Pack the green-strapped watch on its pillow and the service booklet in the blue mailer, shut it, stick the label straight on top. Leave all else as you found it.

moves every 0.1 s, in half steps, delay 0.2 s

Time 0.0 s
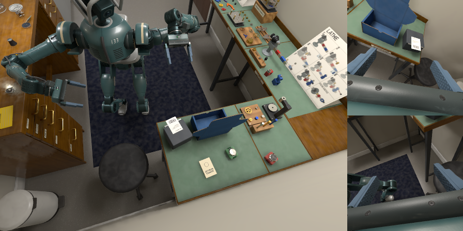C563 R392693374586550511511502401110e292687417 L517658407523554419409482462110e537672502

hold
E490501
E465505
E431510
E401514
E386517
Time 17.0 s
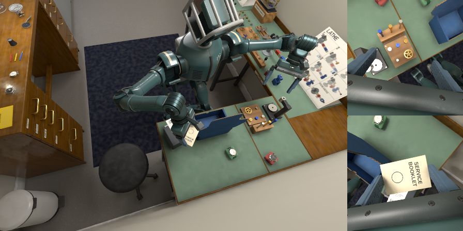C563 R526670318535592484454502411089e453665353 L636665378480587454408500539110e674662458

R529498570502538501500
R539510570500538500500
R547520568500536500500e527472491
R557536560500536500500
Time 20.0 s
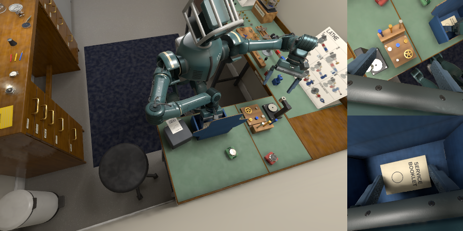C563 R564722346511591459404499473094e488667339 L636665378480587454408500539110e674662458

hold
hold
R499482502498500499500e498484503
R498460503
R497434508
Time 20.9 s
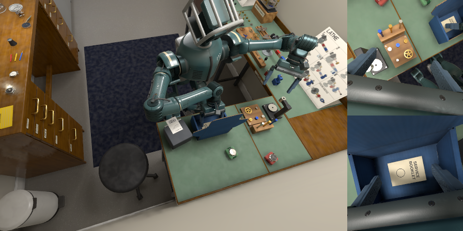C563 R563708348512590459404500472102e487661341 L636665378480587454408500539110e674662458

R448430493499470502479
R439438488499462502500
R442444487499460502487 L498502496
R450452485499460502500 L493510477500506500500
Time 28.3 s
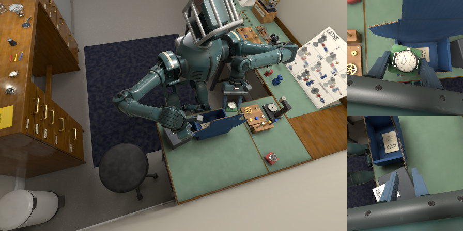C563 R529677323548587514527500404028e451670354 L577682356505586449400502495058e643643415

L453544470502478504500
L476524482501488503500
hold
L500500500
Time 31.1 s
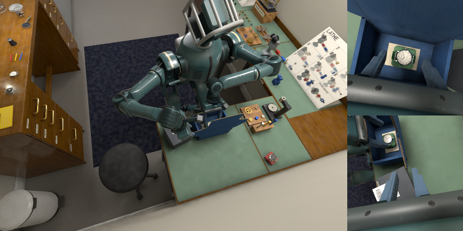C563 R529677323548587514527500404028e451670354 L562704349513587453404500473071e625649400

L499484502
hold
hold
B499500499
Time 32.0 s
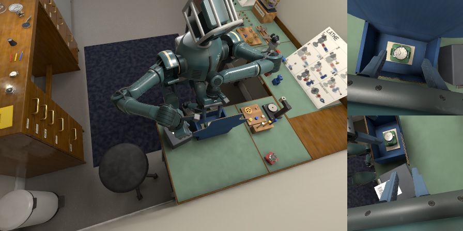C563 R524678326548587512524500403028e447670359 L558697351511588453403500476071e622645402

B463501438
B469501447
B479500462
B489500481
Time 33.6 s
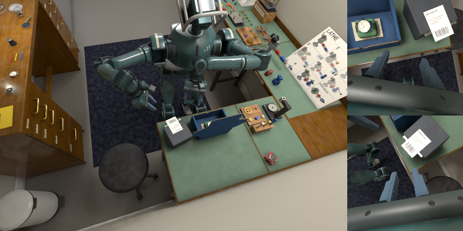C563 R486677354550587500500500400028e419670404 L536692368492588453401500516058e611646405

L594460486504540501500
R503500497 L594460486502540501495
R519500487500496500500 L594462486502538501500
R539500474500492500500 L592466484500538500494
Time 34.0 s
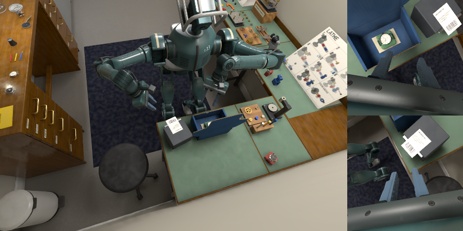C563 R486677354550587500500500400028e419670404 L555684365479588458410499543046e633651413

R559500457500490500500 L591468481500540500500
R572500448500488500500 L588472478500540500494
R577500444500486500500 L585476475500540500500
R577500444500486500500 L581484472500540500495
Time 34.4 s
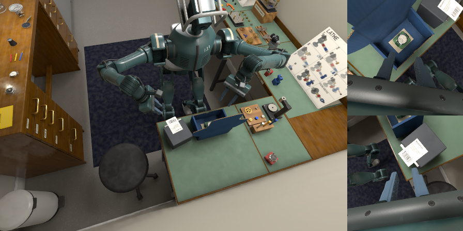C563 R495677347550587503506500400028e425669398 L574676362467588465425498566035e647658421

R577500445500486500500 L576490468499540502500
R577500444498486499500 L571496465499538502500
R577500444498486499500 L566506459498538501500
R575500445498486499500 L559514457498538501500
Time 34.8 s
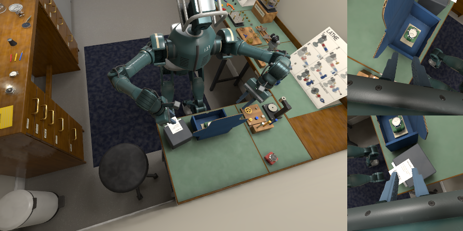C563 R511677336549587509516501401028e442666385 L591673356458587475446498584028e651662423

R566500453500488500500 L545520459498534501500
R551500463500492500500 L531520465498526501500
R527500481498496499500 L516512480498514499500
L507506492
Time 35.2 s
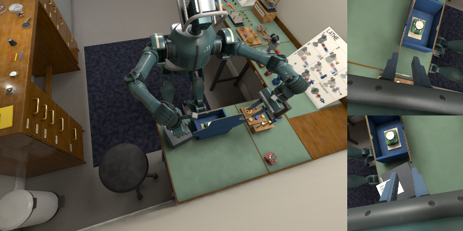C563 R526677325548587514526501403028e463662377 L603676347452586485469499595028e647665419

hold
L500500500498500499500
R501500498
hold
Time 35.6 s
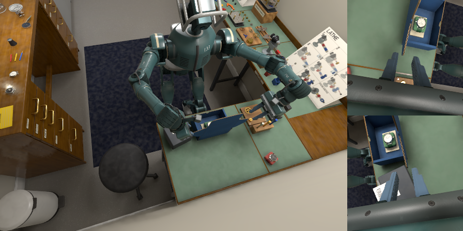C563 R528677324548587513527500404028e468661377 L604677345452587487473500596028e646665417

hold
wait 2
R512518501500498500500 L493514496
R522534502500498500497 L484530491500498500496
R526544504 L480540490
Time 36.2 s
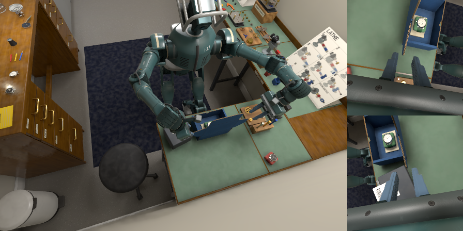C563 R528677324548587513527500404028e468661377 L604677345452586486473500596028e646665417

R524540505500498500495 L481536492500498500495
R523540507 L483534495
R521536506 L483532493
R512522503 L490520497
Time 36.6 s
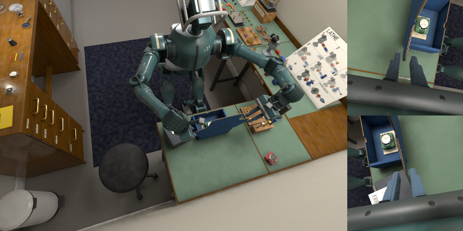C563 R532685324548587514528500404020e468665376 L601684344452587486472500596019e646668417

L496506499
R500500500
R500500500500500500480 L500500500500500500480
hold
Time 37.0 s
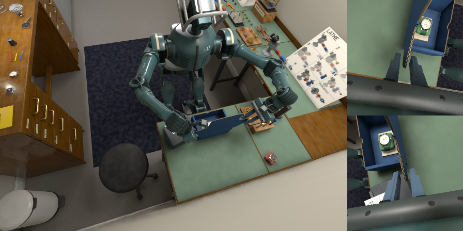C563 R535690325548587514528500404020e468668375 L598688343452587486472500596019e646671416

hold
hold
hold
hold
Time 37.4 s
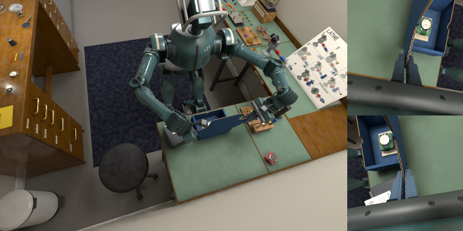C563 R535690325548587514528500404003e468668375 L598688343452587486472500596003e646671416

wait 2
R499500504499512502500 L498500506502488501500e511492512
R499500510498524506500 L495500509502476499500
R498500514498532508500 L494500513501468498500
R499500516499534510500 L494500513501466496500
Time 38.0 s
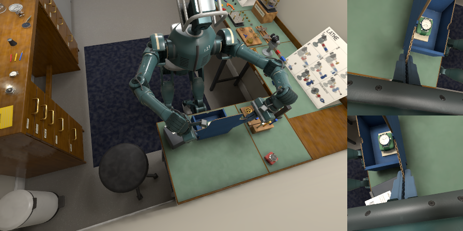C563 R535690325548587513526500403002e467668375 L598688343452586484469500595002e647670417

R501500517499536512500 L492500514503464497500
R501500517500536513500e480478511 L490500514503464497500
R503500518500536513500 L488500513503462497500
R505500518500538513500 L488500513503462497500
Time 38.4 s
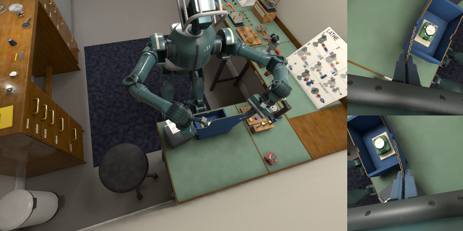C563 R535690328545589501501500400003e459667377 L597688346458587474447500585002e652669422

R506500516502538513500 L486500511501462496500
R508500517502538513500 L486502511501462496500
R509500517504538514500 L485502508503462497500
R509502517505538512500 L485502508503462497500
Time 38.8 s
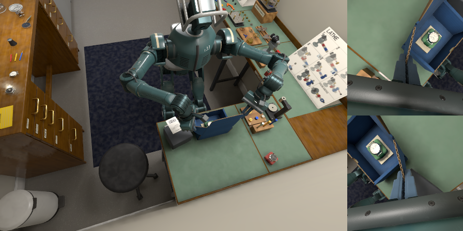C563 R535690332537592491474501403003e457663379 L595688348467587464426500567002e654668425

R510502515507536512500 L483502508503464497500
R510502515507536512500 L483502508503464497500
R512502516507536512500 L484502506503462497500
R514504517507538511500 L482502505501462496500
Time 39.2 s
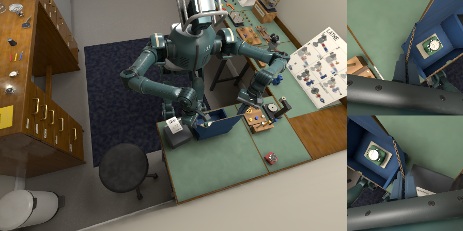C563 R536690335528595484448501414003e458660379 L592688350479588458410499544002e653665425

R514504517507538511500 L482504505499462496500
R514504515506538508500 L482504505499464498500e477476485
R513506514507536506500 L482506505497464497500
R513506514505536506500 L482506505497464497500
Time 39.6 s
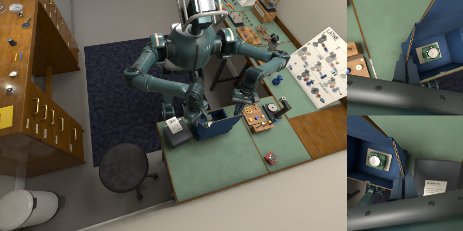C563 R538690338517597481427500432003e463656379 L589688351492588454402500517002e649661422

R513508514503536503500 L482508505494466498500
R513510514502534501500 L482510503490466497500
R513512514499532498500 L482512505486468498500
R510514515495532494500 L483514508482470499500
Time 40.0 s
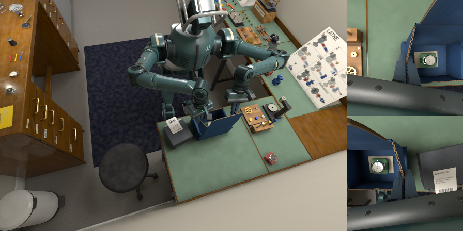C563 R541690340510597478411499454003e467653379 L585689353505587451400500491002e645657419

R508518517488526490500 L485518508478476498500
R504520516481520488500 L486522511472482496500
R499524516474512488500 L488526511468488495500
R497526516470506487500e466498511 L492528512465494492500
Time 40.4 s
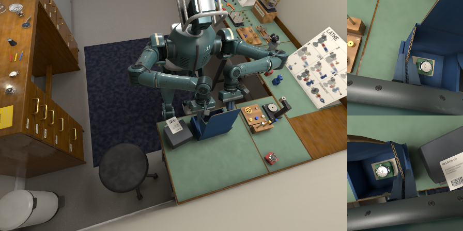C563 R543692344509595469403500474002e466652380 L582691354518579442405499470002e641655416

R496526513468504488500 L495530511465498492500
R497524512472502490500 L495528509469500493500e492506491
R498516508483500493500 L498520506480500496500e492502493
L500512500e497502497
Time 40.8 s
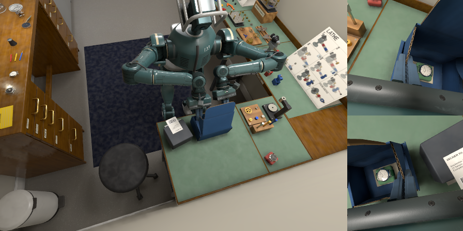C563 R543697347514584447402503479002e460652382 L580695357526560424406496465002e639657415

Le501506498
R502500501
hold
L501506498502500501500
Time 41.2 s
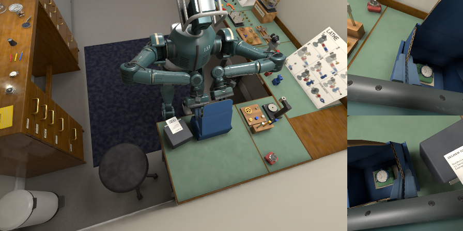C563 R542699347516578440402504479002e458653382 L580697358527552419406495465002e638656414

hold
hold
R502500501
hold
hold
R502500501502500499512
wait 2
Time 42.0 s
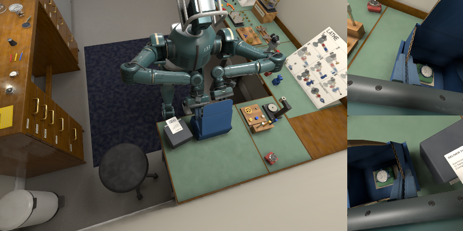C563 R543699348516578440402504479002e458653382 L580697358527552419406495465002e638657414

hold
R498496506500498500500
R492484519500496500500
R485472531500492500500
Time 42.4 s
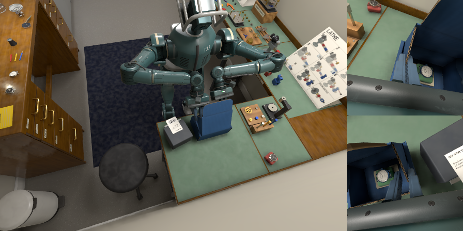C563 R543699348517579441402505479015e458653382 L580697358528552419406495465002e638657414

R476462539499490502500
R463462527501484502500
R449462502501472502500
R447468480501464504503 L501506498
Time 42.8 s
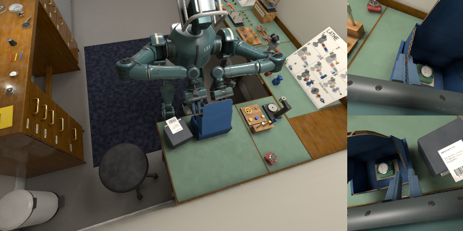C563 R539693354520579441404504473014e454651384 L580697358527552419406495465002e638657414

R463470468499462504500
R484470464501462504505
R495468459501460504500
R500466458499460504504
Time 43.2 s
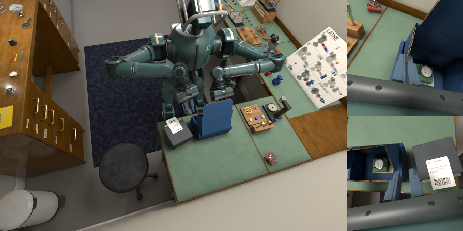C563 R530686350532580449413502450021e440654390 L580697358527552419406495465002e638657414

R502466459499460504500
R505468462501460504506
R509470463501462504500
R516472467499462504508
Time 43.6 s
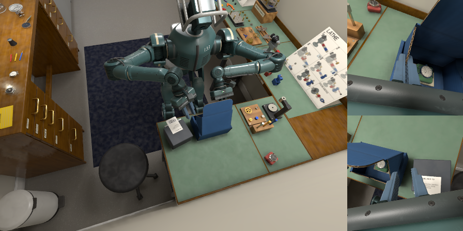C563 R530679342543581460431501428030e439657390 L580697358527552419406495465002e638657414

R525476472499460504500
R532480476499460504509
R535482479499460504500
R537482482499462504509
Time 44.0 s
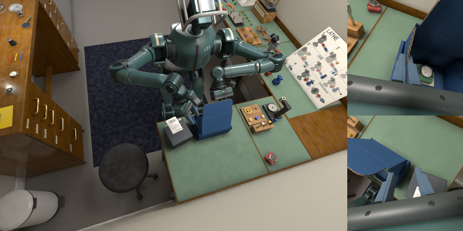C563 R534673336550583474454500411044e445657386 L580697358527552419406495465002e638657414

R539482482499462504500
R545484488501462504507
R556488500501460504500
R567490512499460504505
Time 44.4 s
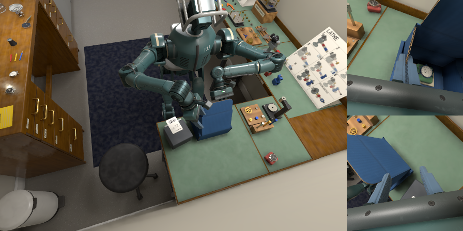C563 R542670332553584489481499402062e457656381 L580697358527552419406495465002e638657414

R572492519499462504500
R574494526501462504505
R576494526501462504500
R560500530499468502500
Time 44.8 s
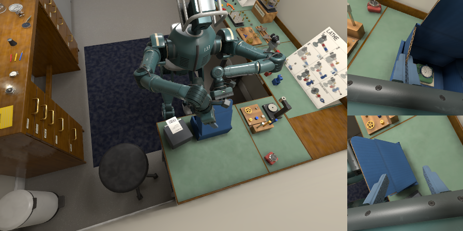C563 R555667335551586504509499400074e475654378 L580697358527552419406495465002e638657414

R531510536500482500500
R501520538500494500500
R491526539e448510493
R489530536
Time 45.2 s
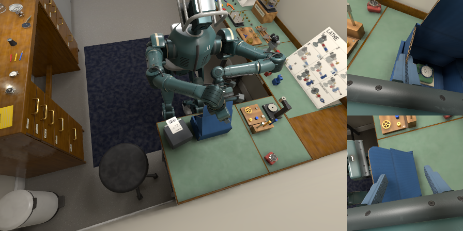C563 R565668342548587514528500404075e488653378 L580697358527552419406495465002e638657414

R490540533
R491548524
R494552515
R496544505 L503500497502498501511
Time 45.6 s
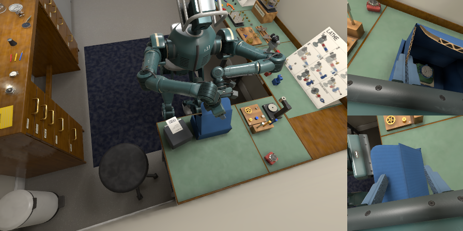C563 R564675349548586514527500404074e478656377 L580698358527552419406495466002e638657414

R498526501
hold
hold
L497500510
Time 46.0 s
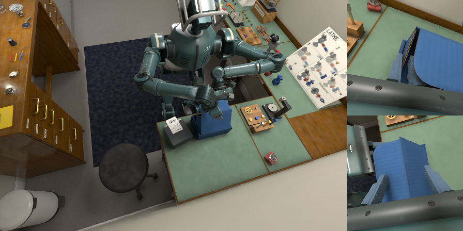C563 R563681351548586514528500404075e474660376 L580698358527552419406495465013e639657414

L492500527502500501500
L491498543504502501500
L494494557503502503500
L513492554508504509500
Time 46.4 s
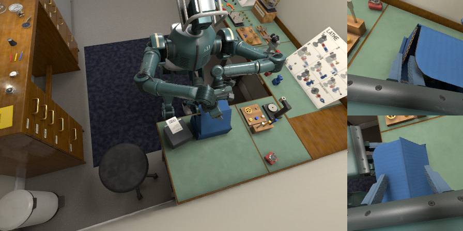C563 R563681351548586515528501404075e474660376 L579698361527553420406495465013e638657414

L543492538516508515500
L563494514523510521500
L557494490526512524500
L543494469526514524496
